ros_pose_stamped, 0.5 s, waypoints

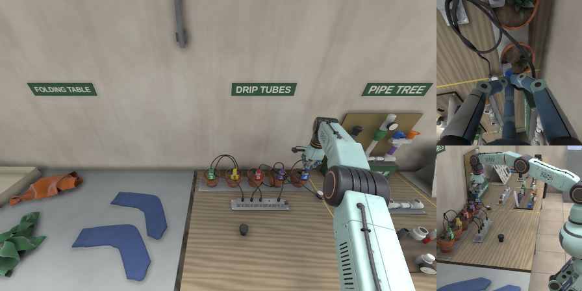R 671 -252 986, 11 -9 -99, 79 -60 14, 0, tips 0 -3 147, 8 4 146, -8 5 147. Base. Camera 60 210 1550, 82 0 -58, 0 -100 0
pose: {position: {x: 0.6713, y: -0.2517, z: 0.9861}, orientation: {x: 0.895, y: 0.441, z: 0.028, w: 0.064}}
gripper: {position: 0.0000}
thumb: {thumb_x: 0.0000, thumb_y: -0.0033, thumb_z: 0.1465}
index: {index_x: 0.0082, index_y: 0.0044, index_z: 0.1465}
middle: {middle_x: -0.0083, middle_y: 0.0049, middle_z: 0.1466}
base: {forward: 0.0000, left: 0.0000, turn_left: 0.000}

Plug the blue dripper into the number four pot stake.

pose: {position: {x: 0.6694, y: -0.2493, z: 0.9774}, orientation: {x: 0.895, y: 0.442, z: 0.027, w: 0.062}}
gripper: {position: 0.0003}
thumb: {thumb_x: 0.0000, thumb_y: 0.0022, thumb_z: 0.1437}
index: {index_x: 0.0005, index_y: 0.0004, index_z: 0.1427}
middle: {middle_x: -0.0005, middle_y: 0.0009, middle_z: 0.1428}
base: {forward: 0.0001, left: 0.0000, turn_left: 0.000}
